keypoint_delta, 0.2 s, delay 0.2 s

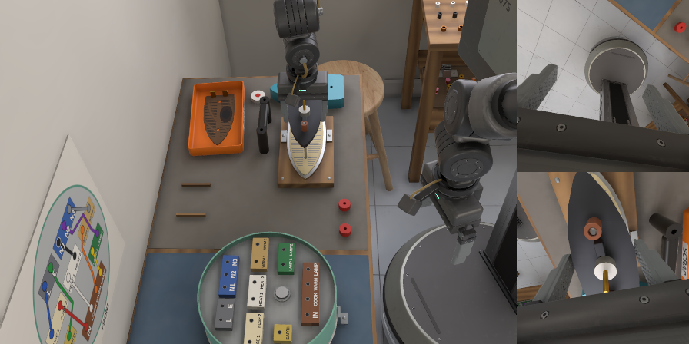R 9 1030 980, 0 100 -1, -100 0 6, 77. L 226 878 554, 0 100 0, -27 0 96, 110. Base. Camera 1930, -8 78 62, 100 10 0

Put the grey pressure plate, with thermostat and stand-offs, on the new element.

R499558499484501501517501499 L500500500 B500500500
